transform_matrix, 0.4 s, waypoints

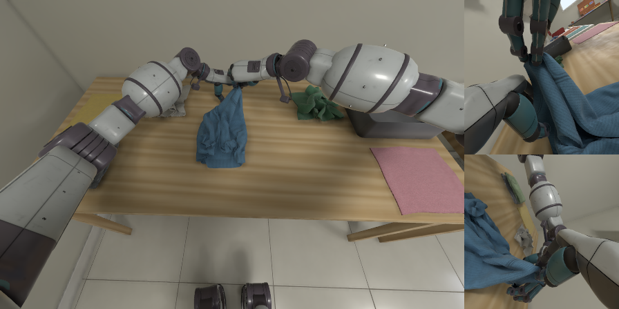R 796 -75 969, 64 16 -75, 6 96 25, 0, tips 22 46 154, 32 63 155, 5 60 154. L 862 -54 839, 5 -24 -97, -21 95 -24, 35, tips 22 -29 153, 29 -84 155, 6 -85 154. Base. Head -5 57. Camera 203 -6 1386, 54 -4 -84, -8 -100 0
right matrix: -0.768 0.064 0.638 0.796 0.211 0.965 0.157 -0.075 -0.605 0.255 -0.754 0.969; gripper: 0.000; thumb: 0.022 0.046 0.154; index: 0.032 0.063 0.155; middle: 0.005 0.060 0.154
left matrix: -0.976 -0.211 0.049 0.862 -0.217 0.947 -0.238 -0.054 0.004 -0.243 -0.970 0.839; gripper: 0.035; thumb: 0.022 -0.029 0.153; index: 0.029 -0.084 0.155; middle: 0.006 -0.085 0.154
base: 0.000 0.000 0.000
head: -0.080 1.000

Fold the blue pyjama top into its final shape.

right thumb: 0.025 0.076 0.142; index: 0.028 0.043 0.146; middle: 0.007 0.051 0.150
left matrix: -0.976 -0.211 0.049 0.862 -0.217 0.947 -0.238 -0.054 0.004 -0.243 -0.970 0.840; gripper: 0.024; thumb: 0.022 -0.034 0.153; index: 0.029 -0.076 0.155; middle: 0.006 -0.079 0.154
head: -0.077 1.000
